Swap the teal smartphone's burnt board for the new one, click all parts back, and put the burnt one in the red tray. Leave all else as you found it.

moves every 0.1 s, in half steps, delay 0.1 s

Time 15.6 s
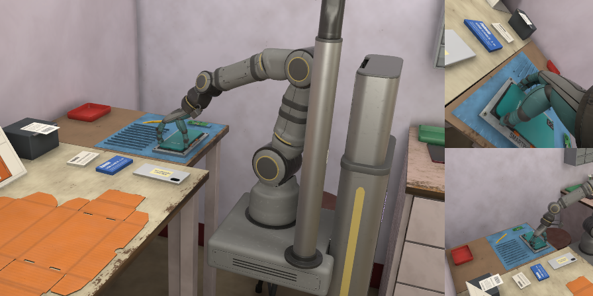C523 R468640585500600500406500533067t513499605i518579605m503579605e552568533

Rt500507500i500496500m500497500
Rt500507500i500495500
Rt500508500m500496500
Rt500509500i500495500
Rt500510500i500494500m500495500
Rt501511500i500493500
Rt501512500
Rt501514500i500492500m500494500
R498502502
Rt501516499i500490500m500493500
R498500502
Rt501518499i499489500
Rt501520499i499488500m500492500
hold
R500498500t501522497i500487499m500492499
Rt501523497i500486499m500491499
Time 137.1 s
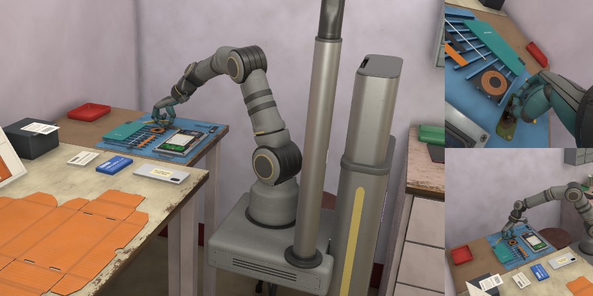C523 R455646635496600498406497534000t514530591i515546592m506537560e518575565

R500480500
hold
hold
hold
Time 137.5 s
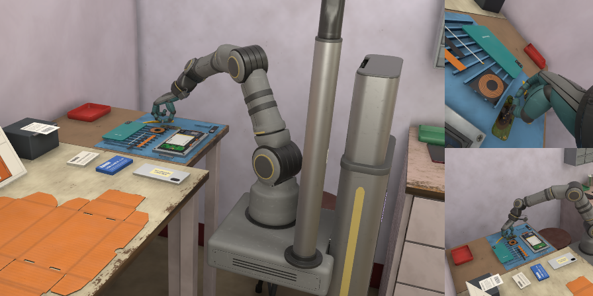C523 R455643635496600498406497534000t514530591i515546592m506537560e519575564

hold
R504492481
R507486457
R511486428
R512490407
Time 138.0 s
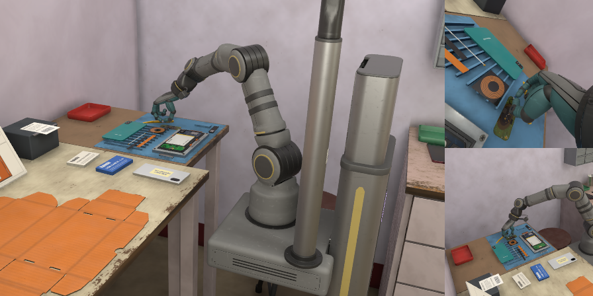C523 R455642634496600498406497534000t514530591i515546592m506537560e520574563

R516496396
R516496390
R516498390
R516498388
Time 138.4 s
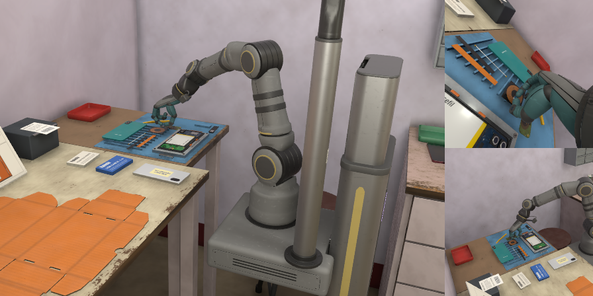C523 R457641618496600498406497534000t514530591i515546592m506537560e528569553

R516498388
R516500390
R515504402
R513508419
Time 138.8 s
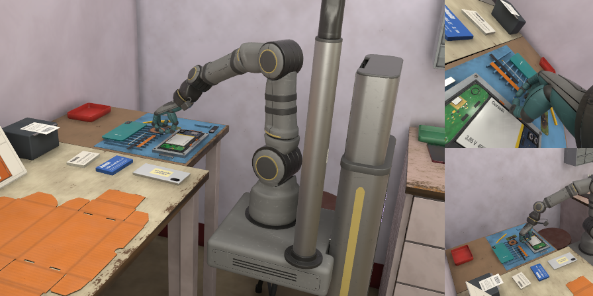C523 R460640600496600498406497534000t514530591i515546592m506537560e538566543

R507508447
hold
hold
hold
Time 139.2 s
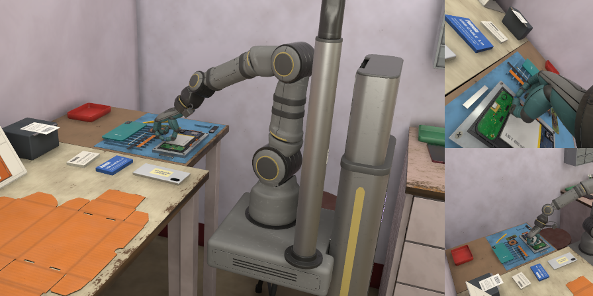C523 R462641590496600498406497534000t514530591i515546592m506537560e545567538

R500500500
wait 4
R500500498
R499502494
R499504486
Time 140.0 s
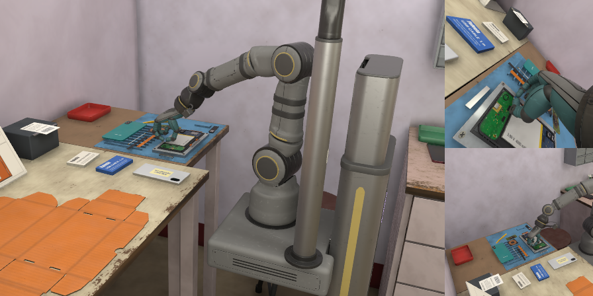C523 R462642589496600498406497534000t514530591i515546592m506537560e545567538

R500506482
R500506480
R500506484
R500508490
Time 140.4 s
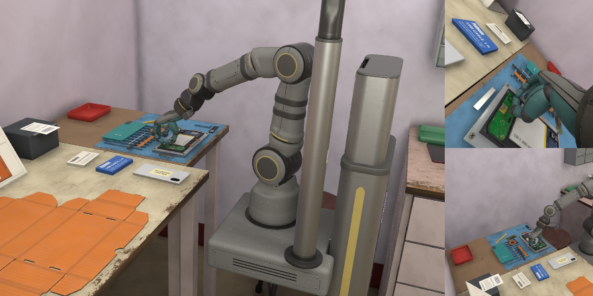C523 R462642587496600498406497534000t514530591i515546592m506537560e546567537

R499508496
R500508500
hold
R500504500
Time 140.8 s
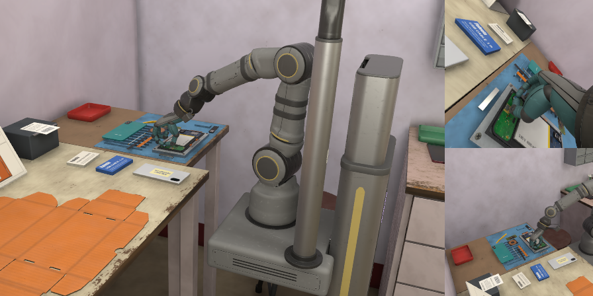C523 R462644586496600498406497534000t514530591i515546592m506537560e546567537

hold
hold
hold
hold
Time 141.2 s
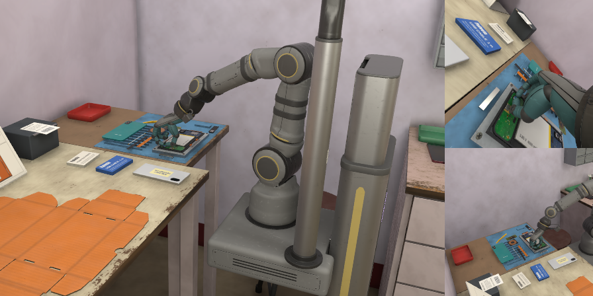C523 R462644586496600498406497534000t514530591i515546592m506537560e546567537

Rt500501500i500499500
Rt500499500i500501500
Rt500498500i500502500
Rt500497500i500503500
Rt500497500i499503500
Rt500497500i499504500
Rt500499500
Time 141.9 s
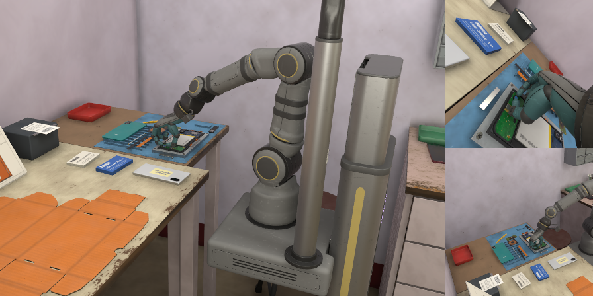C523 R462644585496600498406497534003t514527591i515549592m506537560e546567537

Ri499503500
hold
hold
R498496502i500501501
R498494502
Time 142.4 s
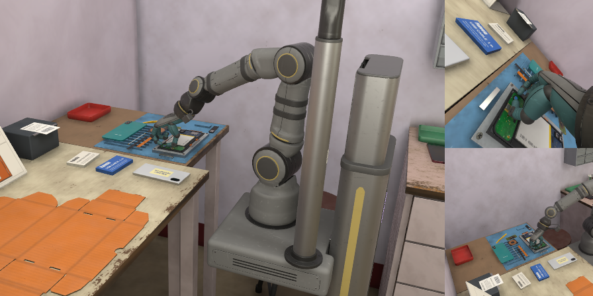C523 R462644585496600498406497534006t514526591i515552592m506537560e546567537

R498488502i500500501
R499484504i500500499m500500501
R497482515
R495484526m500500502
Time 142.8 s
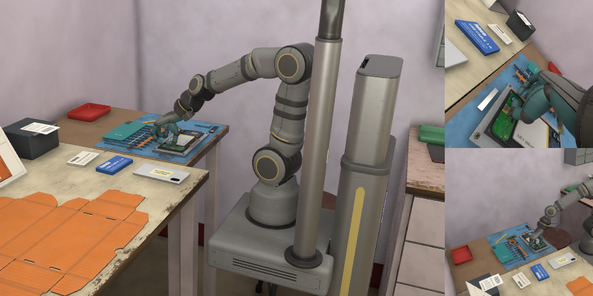C523 R462642586496600498406497534006t514526591i515552592m506537561e546567536

R494490530
R494494528
R496496519m499500500
hold
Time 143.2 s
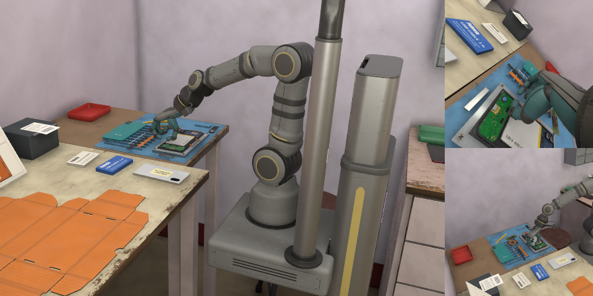C523 R461641590496600498406497534006t514526591i515553591m506537562e545567538

Ri500499500
hold
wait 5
R491500516
R481500535
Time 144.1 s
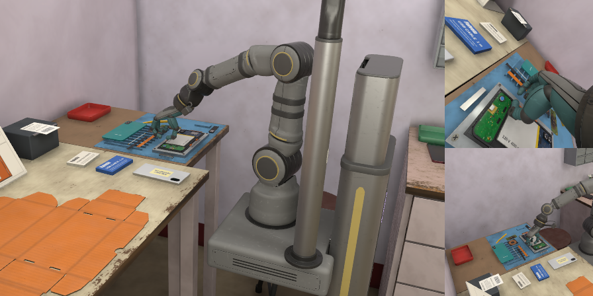C523 R461640591496600498406497534005t514526591i515552591m505537562e544566538

R461502566500502500500
R448504589500504500500
R447510594
R455516582500504500500
